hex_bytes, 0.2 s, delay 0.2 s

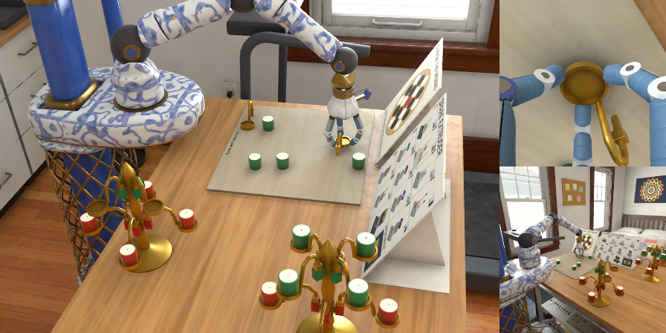R 206 1018 1538, 1 100 0, 6 0 -100, 41, tips 0 -27 147, 25 15 146, -24 14 146. Base. Camera 1050, -4 58 81, 100 6 0

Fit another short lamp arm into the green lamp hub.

68A8FF6E97F07ED867D0F800800800800800800800800800800800800
